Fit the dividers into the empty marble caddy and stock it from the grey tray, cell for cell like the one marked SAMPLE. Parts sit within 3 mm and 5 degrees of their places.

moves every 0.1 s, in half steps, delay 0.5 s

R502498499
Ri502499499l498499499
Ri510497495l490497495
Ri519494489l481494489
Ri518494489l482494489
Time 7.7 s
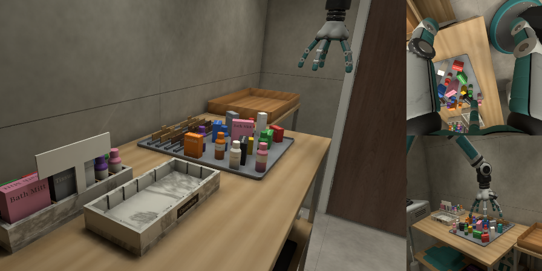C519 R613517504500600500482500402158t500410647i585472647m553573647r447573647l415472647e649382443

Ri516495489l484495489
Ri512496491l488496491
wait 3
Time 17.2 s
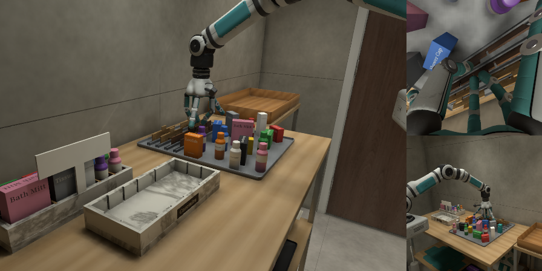C519 R501571488500600500413500550015t500484647i611464631m509512647r491512647l389464631e573461432

hold
R502498500t500503500m498497500r502497500
Rt500505500m497496500r503496500
Rt500505500m497496500r503496500
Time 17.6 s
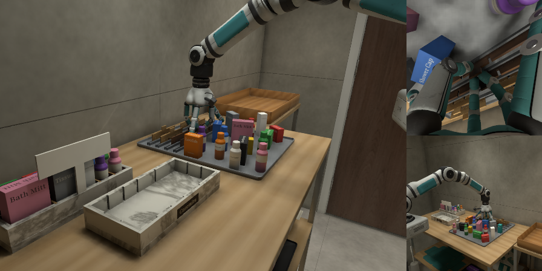C519 R501576487500600500413500550015t500484647i611464631m509512647r491512647l389464631e572463433

Rt500505500m497496500r503496500
Rt500505500m496495500r504495500
Rt500505500m495494502r505494502
Rt500503498m496496498r505495499
Rt500509494i499500500m493492492r507492492l501500500
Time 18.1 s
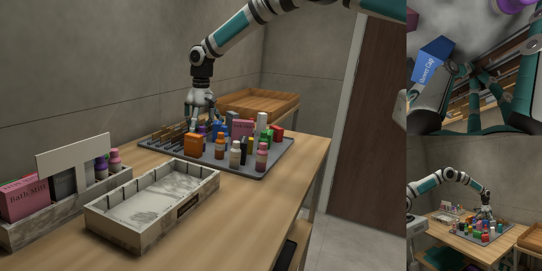C519 R501576488500600500413500550008t500489647i611464631m507510647r493510647l389464631e572463433

Rt500515489i496501503m490488486r510488486l504501503
Rt500516489i494502505m489487487r510487487l506502505
Ri495501504m490487489r510487489l505501504
Rt500513492i497501502l503501502
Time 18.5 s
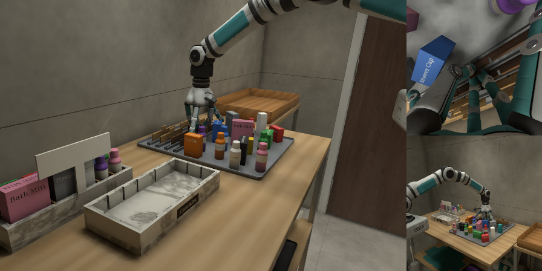C519 R501576488500600500413500550003t500491648i611464631m507508651r494508651l389464631e572463433

Ri498501501l502501501
hold
hold
R502484499
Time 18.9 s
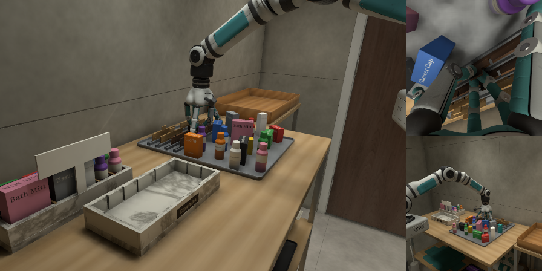C519 R501576488500600500413500550002t500494645i602467638m506508647r494508648l398467638e572463433

R502468499
R502452499
R502448499
R502464500
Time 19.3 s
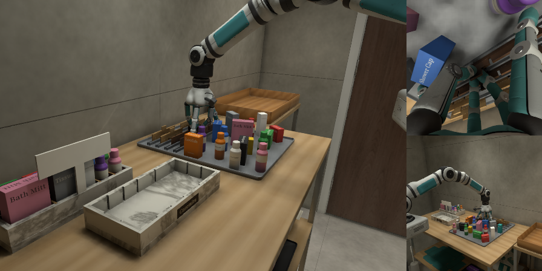C519 R501576488500600500413500550002t500493645i596469642m506508647r494508648l404469642e572463433

hold
Rt500513491i504498497r509487490l496498497
hold
R502494499
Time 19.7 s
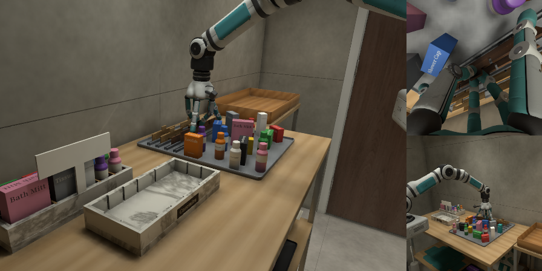C519 R501567487500600501413499550002t500494645i596469643m506508647r494508648l404469643e574458432

R502472499
R500446498
R500416498
R503396497
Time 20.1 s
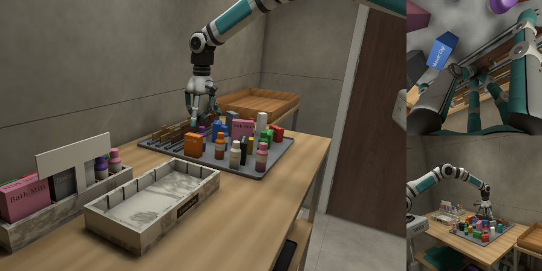C519 R501566488500600500413500550002t500494645i596469643m506508647r494508648l404469643e574457432

R500384485498490500500r509488491
R496388466499476498500
R492412434497450495500
R489440404495426495500
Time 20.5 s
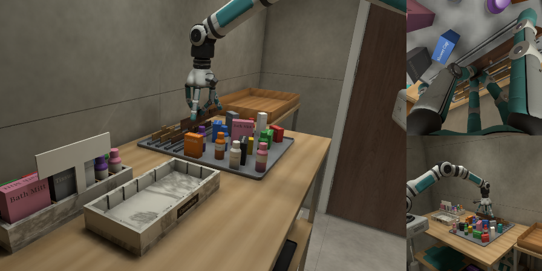C519 R501555487500600501413499550002t500494645i596469643m506508647r494508648l404469643e576452430

R488468394493416496500
R488488394491414496500
R488500400490414498500
R489504404490414498500
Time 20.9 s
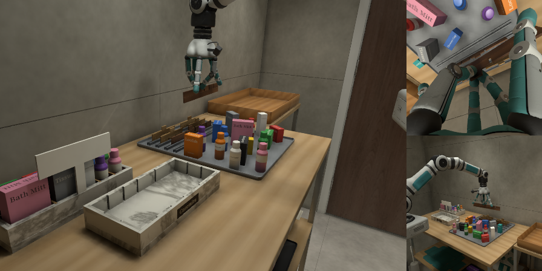C519 R500533480501600500405501531002t500494645i596469643m506508647r494508648l404469643e580442423

R491504407488414499500
R490504409488414499500
R490504411487414501500
R490504409485414502500
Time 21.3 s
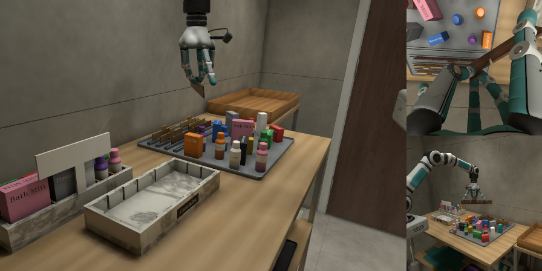C519 R497529457505600496406504467002t500494645i596469643m506508647r494508648l404469643e580436413

R490504409485416502500
R490504409485416502500
R490504409483414504500t500514491m489486489r509489492
R491506407483414504500
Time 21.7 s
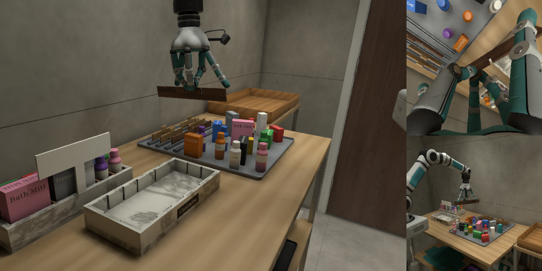C519 R494530436510599493445499416002t500494645i596469643m506508647r494508648l404469643e578434406

R490506402482416506500
R489512398480416507500
R489528398478418507500
R489548404480422507500
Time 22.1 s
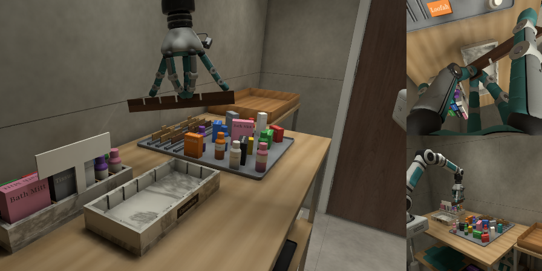C519 R492532416514598489507488401002t500494645i596469643m506508647r494508648l404469643e576434399

R493572430484444506500
R498588460491468504500
R500586485495486503500
R501572496
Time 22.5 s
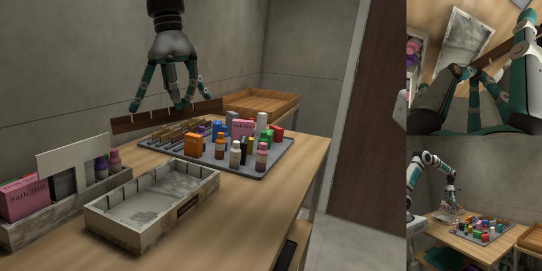C519 R489535393519597485565477428002t500494645i596469643m506508647r494508648l404469643e572437391

R504554501
R503536503
R503516503
R503504503
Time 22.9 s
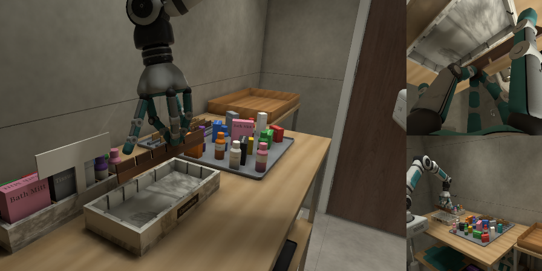C519 R487553382521596484584474452002t500494645i596469643m506508647r494508648l404469643e565445387

hold
R502498500
hold
hold
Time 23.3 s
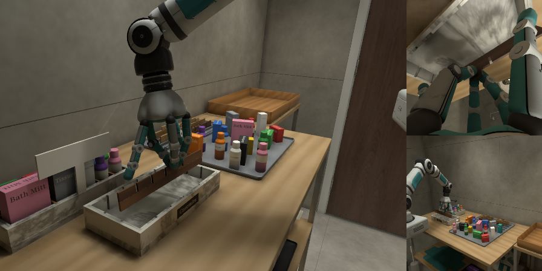C519 R488562382520596483584474452002t500494645i596469643m506508647r494508648l404469643e562449388

R503496503
hold
hold
Rr509490492
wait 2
R501508502492500490500
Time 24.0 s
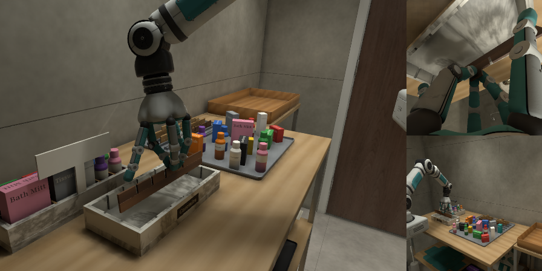C519 R488562383520597483584474452002t500494645i596469643m506508647r494508648l404469643e562448388

R501516504488500482500
R499514504491500487500
R500504502
R501500502
R499500504
R497500505
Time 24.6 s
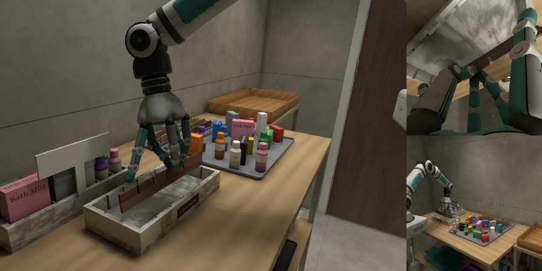C519 R488564383527594479582466453002t500494645i596469643m506508647r494509648l404468643e559454389

R497500505
R497498503
R498498501
R504500499500498500500
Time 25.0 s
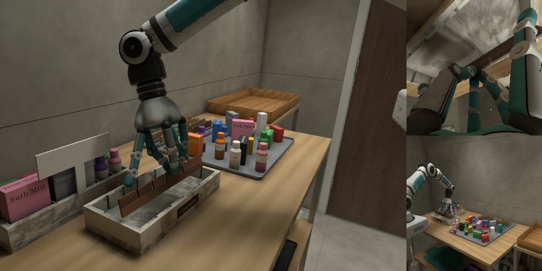C519 R487565383528593478581464454002t500494645i596468643m506508647r494509648l404468643e558456390

R511502499
R509500498
Rt499514491m489485488r509491493
hold
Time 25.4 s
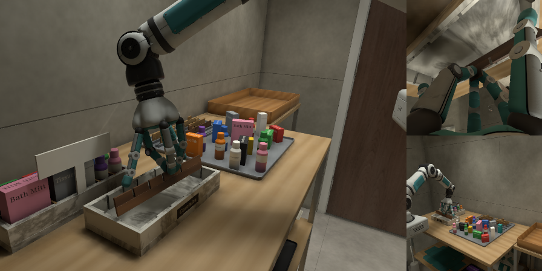C519 R486566384528593478581464454002t500494645i596468642m506508647r494508648l404468642e557458390

hold
R511498499509498515500
R517498496515498529500
R516496494512500524500
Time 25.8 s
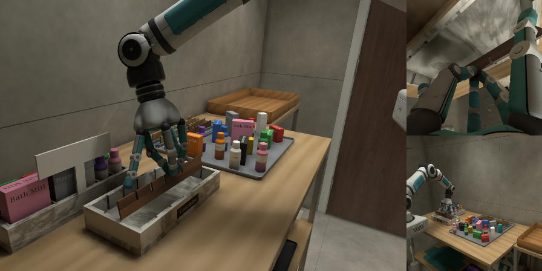C519 R487566383529593478581464454002t500494645i596468642m506508647r494509648l404468642e558457390

R509500498508500510500t499514491m488485488
R500504502504502501500t499514491
Rt499514491
R500498502502502500500t499513490
R501496502502502500500t499513490
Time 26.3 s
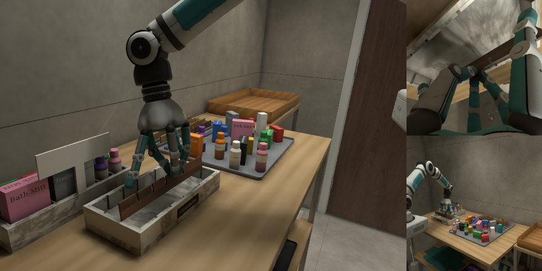C519 R488566383517597485585478453002t500494645i596468642m506509648r494509648l404468642e563447387

R501498502502502499500t499513491
Rt499513491
R502500499501500502500t499513491m489485488r510486489
R505500497502498507500
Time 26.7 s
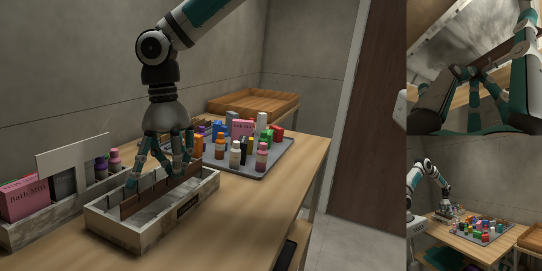C519 R488567383515598487585481451002t500495645i596468642m505509648r494509648l404468642e563447387

R507498498502498507500t499514491
Rt499514491
Rt499514491r511486489
Rt499514491m489485488
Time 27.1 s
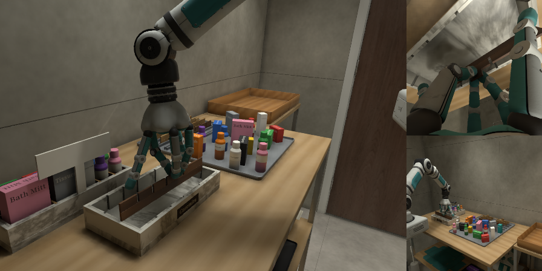C519 R488567383515598488585481450002t500495644i596468642m505509648r494509648l404468642e563447386

Rt499514491
R502498500503500497500t499514491
R500500500507500496500t499514491r512487489
R502502499t499514491
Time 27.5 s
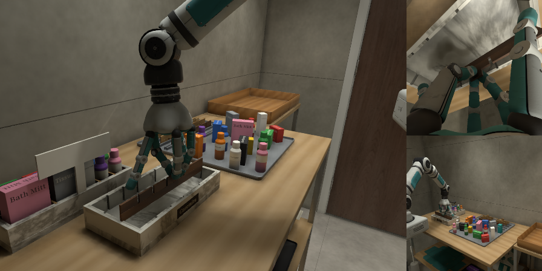C519 R489567382512599490586484451001t500494645i596468642m506508647r494508648l404468642e564446386

R504500499504498501500t499514491
R504498501t499514491
Rt499514491r512486488
Rt499514491
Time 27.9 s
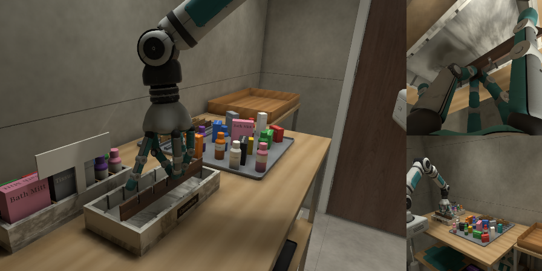C519 R488568382514599492585484450001t500494645i596468642m506508647r494508648l404468642e563447385

Rt499514491r513486488
Rt499514491m490484488
R504504499501500502500t499514491
R504512499t499513491
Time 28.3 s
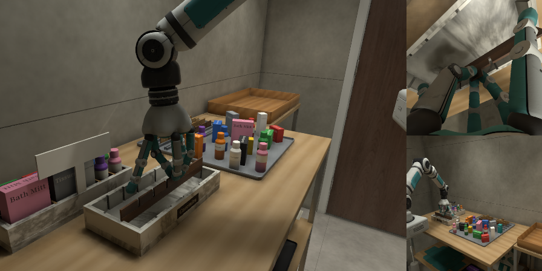C519 R488568382514599494586485451001t500494645i596468642m506508647r494508647l404468642e563447384

R502514500501500502500t499514491m490485489
R502514500t499514491
R504514501499498498500t499513491r514486488
R501514502495498495500
R501514502495500495500
R501510502495500495500
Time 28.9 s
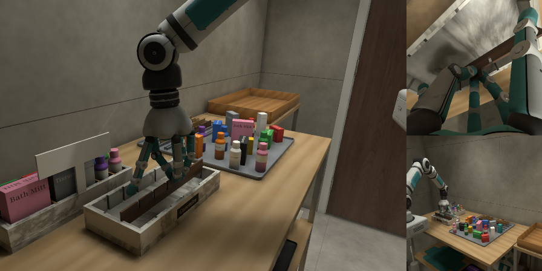C519 R489570382513599495586486451001t500494645i596468642m506508647r494508647l404468642e563447384

R501504502497500495500
Rt499513492m491486490r514486487
hold
hold
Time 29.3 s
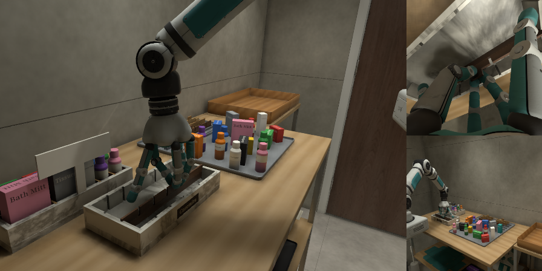C519 R489574382515599493586484451001t500494645i596468642m506508648r495508647l404468642e561451384

Rt500494500m502503500r498503500
hold
R504500501t500494500m502503500r497503500
Rt500493500m502503500r498502500
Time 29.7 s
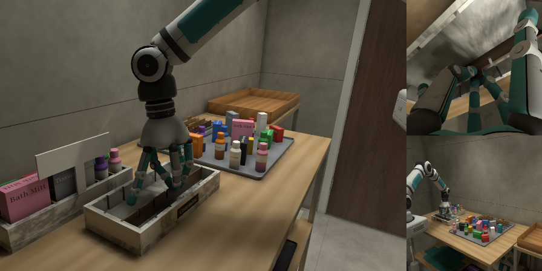C519 R488574382518598492585481452001t500494645i597468642m506509648r495508647l403468642e560452385

Rt500496502m501502500
Rt500497502
Rm500500499
Rm500500499r499501499
hold
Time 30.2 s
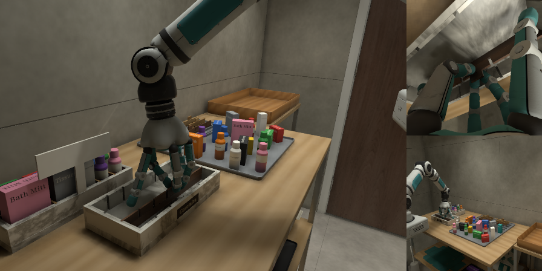C519 R489575382518598492585481452012t500487644i597468642m509512648r492512647l403468642e560452385

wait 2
R502484500
R502468500
R504456501
R505454505500502500500
R503450519502512500500
R504452540504528499500
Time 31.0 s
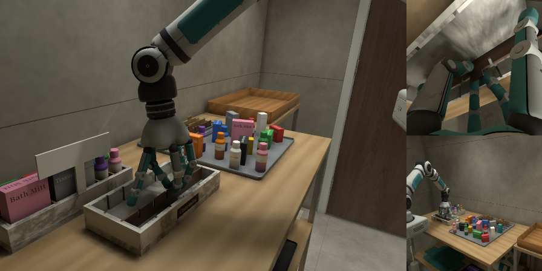C519 R489574382518598492585481452016t500484646i597468642m509513647r491513646l403468642e560452385

R504468573509550498500
R506488598513568497500
R508498607515578498500
R506500605515582500500
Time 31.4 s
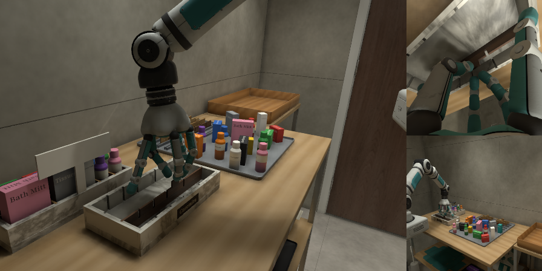C519 R489565383517598492584481450016t500484646i597468642m509513647r491513646l403468642e564446386

R507500601515582500500
R508500597515584500500
R507500595515584500500
R505500592512584501500
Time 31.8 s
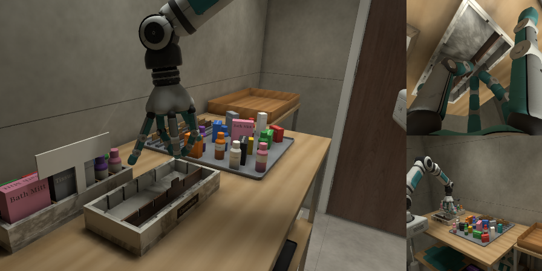C519 R489560400515599493556485419016t500484646i597468642m509513647r491513646l403468642e566444394

R506500590510584501500
R506500590510582501500
R506500590510582502500
R508500591510584502500
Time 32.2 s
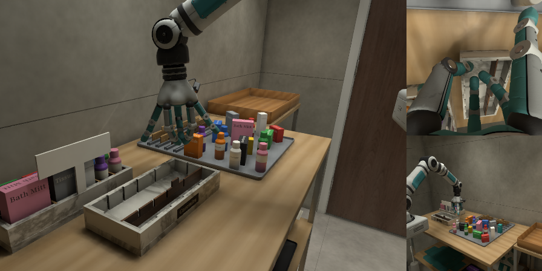C519 R490561422512599494496495400016t500484646i597468642m509513647r491513646l403468642e567445403

R507500593510584502500
R505500594508584502500
R506500597507584504500
R508500599507584504500
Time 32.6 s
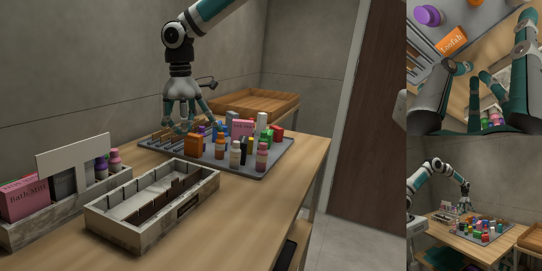C519 R491561442508600496438502422016t500484646i597468642m509513647r491513646l403468642e568448412

R508500599505580503500
R506502597503572505500
R505512584503560505500
R506520566503548503500
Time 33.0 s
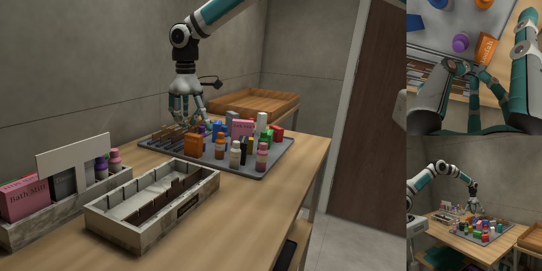C519 R492561462505600498403504475016t500484646i597468642m509513647r491513646l403468642e569454421

R504526540502530500500
R503526519502514500500
R501516504
hold
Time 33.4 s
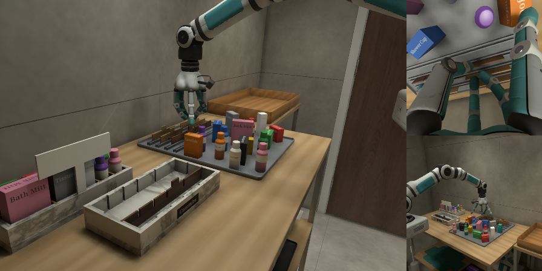C519 R493562484501600499405501532016t500484646i597468642m509513647r491513646l403468642e570463431

R502498499
hold
R502502499
R500514498
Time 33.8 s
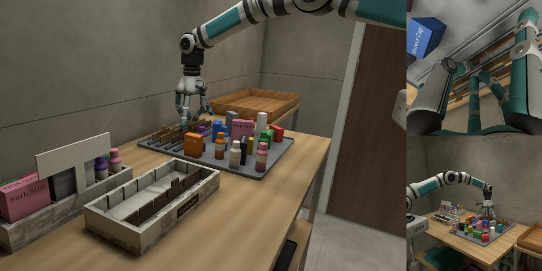C519 R493568492501600500413501550016t500484646i597468642m509513647r491513646l403468642e569470434

R500528498
R500534500500500502500
R500530500
R502514500
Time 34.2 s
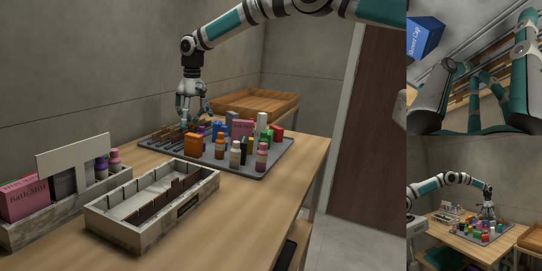C519 R493569492500600500413500550016t500484646i597468642m509513647r491513646l403468642e569470434

hold
hold
R502498499
Rt500501500i516495487m499499500r501499500l484495487
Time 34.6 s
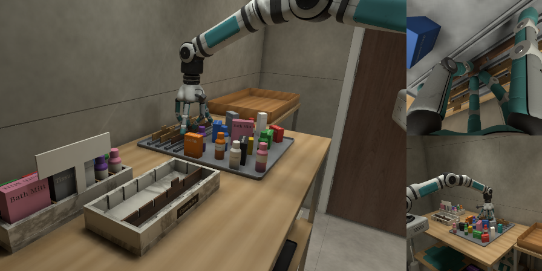C519 R493575492500600500413500550016t500484646i597468642m509513647r491513646l403468642e568474435

Rt500505500m497496500r502496500
hold
Rt500505500m497496500r503496500
Rt500505500m497495500r503496500
Rt500505500m496495500r504496500
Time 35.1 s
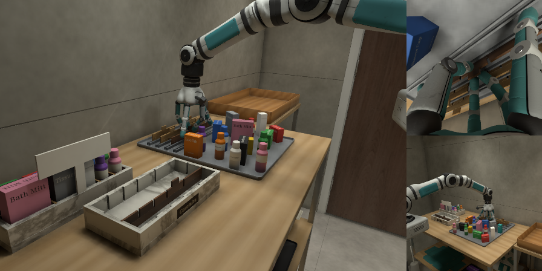C519 R493576492500600500413500550015t500485646i599467640m509513647r491513646l401467640e568474435

Rt500499500m497496501r504495501
R502496499t500504498m496496497r504496498
R502486499t500510493i501500499m493491492r507492493l499500500
R502470499t500517490i497501502m490488489r509489489l503501502
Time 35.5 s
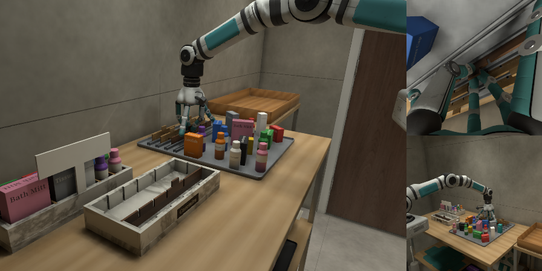C519 R493576492500600500413500550006t500490647i610464632m507509648r493509647l390464632e568474435

R502454499t500517489i495502505m489487489r510488489l506502505
R502448499t500516490i495502504l506502505
R502464499i496501503l506502505
Ri496501503l506502505
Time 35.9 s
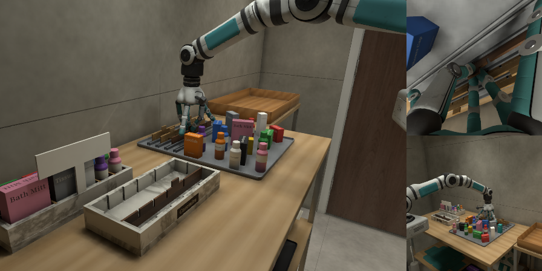C519 R493575492500600500413500550002t500491647i610464632m506507648r494507648l390464632e569473434

Ri495501503l506502504
R502498500i498501502
R502492499
R502474490500494500500i498501501l503501502
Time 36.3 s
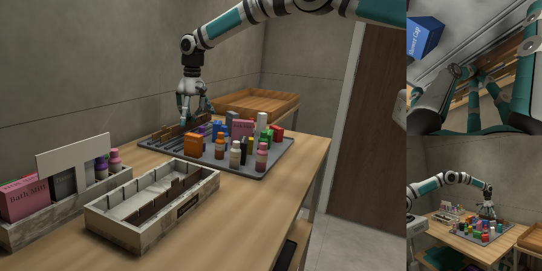C519 R493566491499600500413499550001t500492646i603467638m506507647r494507647l396466637e570468434

R500452477500482500500
R495442447501458502500
R492448417503434505500i497501502
R493458399505420505500
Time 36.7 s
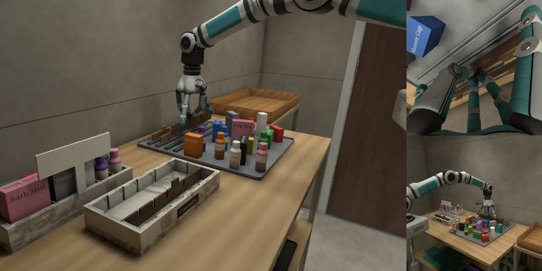C519 R493566492500600500413500550001t500492646i600468640m506507647r494507647l402468641e570468434

R492468395507416506500
R491474397507414504500
R492476401507412504500
R493478405509412504500
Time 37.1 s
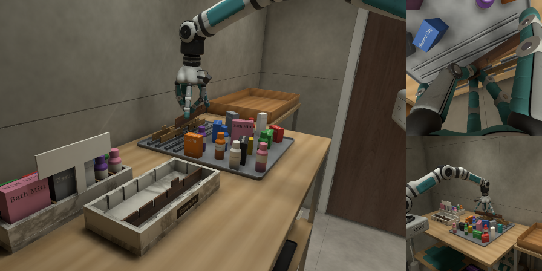C519 R491555481498600501402497521001t500492646i596469642m506507647r494507647l405469643e572455427

R493478407510414502500
R493478407512414501500
R494478410512412501500
R494478410512412501500
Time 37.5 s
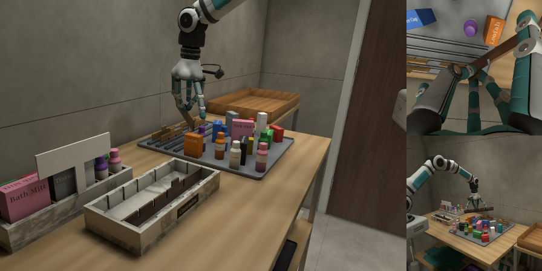C519 R489550458492600503410495457001t500493646i594469643m506507647r494507647l405469643e575441415

R494476410514414502500
R493476407516414502500
R493476405516414500500
R492478403516416500500
